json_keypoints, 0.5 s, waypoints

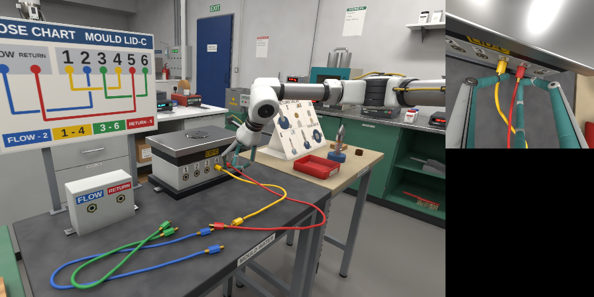R 696 -59 73, 50 -5 -87, -8 -100 1, 18, tips 0 -33 201, 5 3 198, -6 4 200. Base. Camera 18 479 429, 77 -55 -32, -57 -82 4
{"arm": {"points": [636.3, -53.2, 177.2, 697.7, -40.1, 73.2, 694.6, -78.0, 73.5], "thumb": [0.0, -33.2, 200.9], "index": [5.1, 2.9, 198.3], "middle": [-5.7, 4.3, 199.9]}, "base": [0.0, 0.0, 0.000]}

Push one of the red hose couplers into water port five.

{"arm": {"points": [620.2, -49.5, 198.7, 680.4, -30.1, 95.1, 681.1, -67.5, 95.2], "thumb": [0.0, -34.7, 201.2], "index": [3.2, 1.5, 200.0], "middle": [-6.0, 3.2, 200.1]}}
